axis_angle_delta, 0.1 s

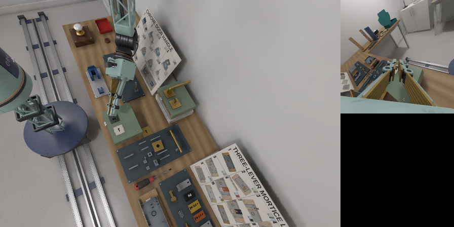R 469 -396 148, -54 -67 -51, -40 73 -55, 8. Base. Camera 471 -761 891, 30 29 -91, 87 -46 14

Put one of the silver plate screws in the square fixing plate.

position: -0.3 1.1 -0.7; rotation: -0.02 0.69 0.72 26.4; gripper: 0.8
base: 0.0 0.0 0.0
